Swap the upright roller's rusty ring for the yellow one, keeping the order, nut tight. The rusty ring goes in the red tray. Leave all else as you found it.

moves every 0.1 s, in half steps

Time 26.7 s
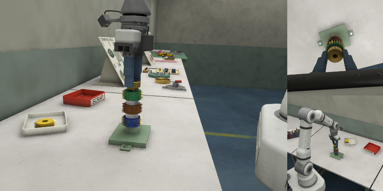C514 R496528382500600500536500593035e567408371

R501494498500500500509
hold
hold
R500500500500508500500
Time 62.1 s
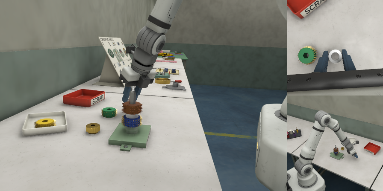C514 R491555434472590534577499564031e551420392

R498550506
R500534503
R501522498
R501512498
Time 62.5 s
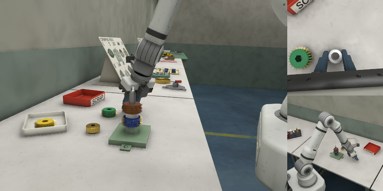C514 R491562435473590534578500563031e545425396

hold
R500504500
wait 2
R500504500500500500535
hold
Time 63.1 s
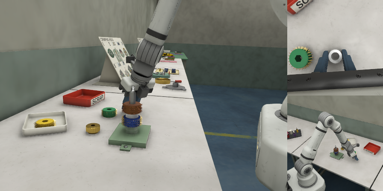C514 R492562435473590534578500563033e545425396

hold
hold
hold
hold
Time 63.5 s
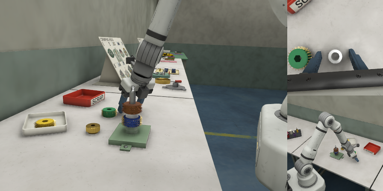C514 R491562435473590534578500563066e545426396

R500496500
R500482500
R501464498
R500442493500496500500
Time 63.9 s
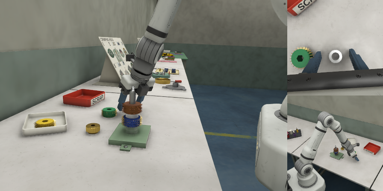C514 R491559435473590534578500563066e547424395

R502428484502492501500
R503416465502488501500
R506412445502484501500
R506414425502480501500
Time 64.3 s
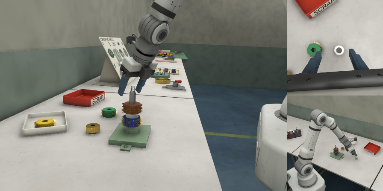C514 R492543428469589533573500569066e559414386

R508424412502478501500
R508434402500476503500
R509442394499476502500
R511452388500478500500
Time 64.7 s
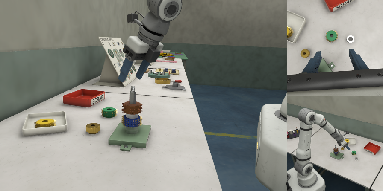C514 R493528409463588529561500579066e574406375

R510464386502480501500
R509480387502482501500
R509498397499484502500
R506528432500488500500
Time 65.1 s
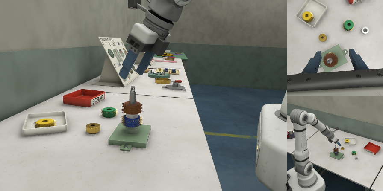C514 R495523387459588525550500586066e583403367

R502552467
R499566492
R500566497
R500560500
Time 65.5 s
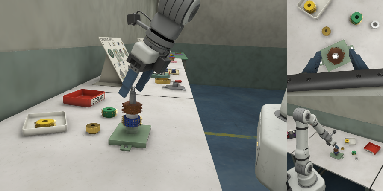C514 R495534382458588524548499588066e572406367

R500552500
R500538500
R500522500499500502500
R500510500
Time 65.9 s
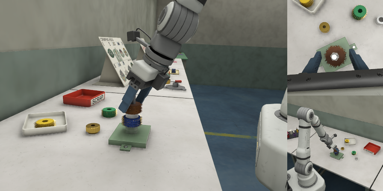C514 R495543382458588523548500588066e564409367

hold
hold
hold
R500498500500500500460
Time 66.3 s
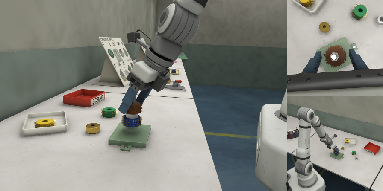C514 R495543382458588523548500588066e564409367

R500498500500500500460
R500500500500500500460
R500500500500500500460
R500500500500500500460
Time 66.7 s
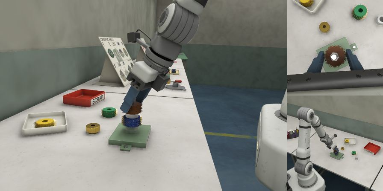C514 R495543382458588523548500588052e564409367

R500500500500500500490
R500492500500500500490
R500480500500500500490
R500464500
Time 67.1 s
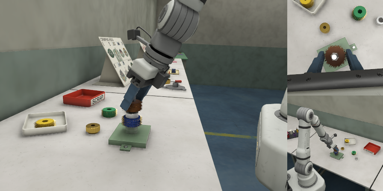C514 R495541382458588523548500588052e565408367

R500452500
R500444500
R500440500
R501436498
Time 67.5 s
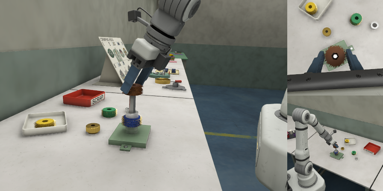C514 R495529382458588523548500588052e576405367

R501434498
R493440512
R477458535501504498500
R458476561500506500500
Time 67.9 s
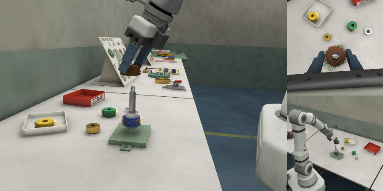C514 R492519387458588524549500587052e585403367

R443492580500508500500
R438500591500510500500
R435506594500510500500
R434510593502510501500
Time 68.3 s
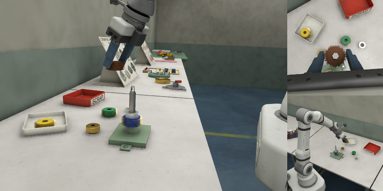C514 R480519405460588526555500584052e574406372

R435514594502512501500
R435518594502512501500
R435520594500512500500
R435524594500512500500
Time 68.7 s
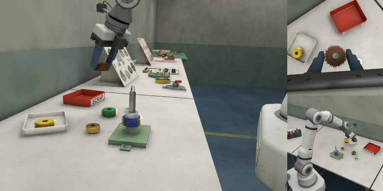C514 R467523424462588529562500579052e560412381

R437526592502512501500
R438530591502512501500
R439532589502512501500
R439538589502512501500
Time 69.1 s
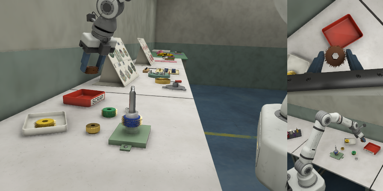C514 R455529443465588532568500573052e547422391

R440544588502512501500
R442552582502512501500
R447560575500510500500
R458564561500508500500
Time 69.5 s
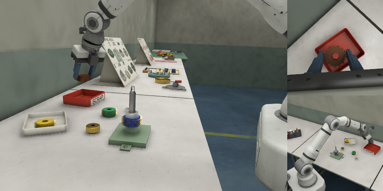C514 R444540459468588535573500568052e535437401

R473560540502506501500
R486546519
R495528506502502501500
R499512502
